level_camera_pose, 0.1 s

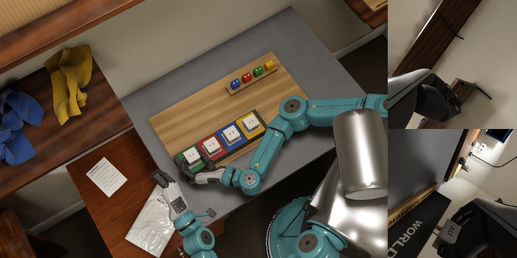R -71 1487 504, -50 26 83, -86 -2 -51, 38, tips 15 19 124, 20 72 126, 3 73 125. L -163 1278 383, -60 37 71, 14 92 -37, 0, tips 14 -41 123, 22 -50 125, 4 -50 125. Base. Camera 2421, -4 92 38, 100 4 0
R482872376450526583414498449038t500500500i500500500m500500500 L459819346440537571514592463000t500500500i500500500m500500500 B500500500

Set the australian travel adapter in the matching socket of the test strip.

R482874376450526583414497449023t504527493i500483496m501491498 Lt501498500i500502499
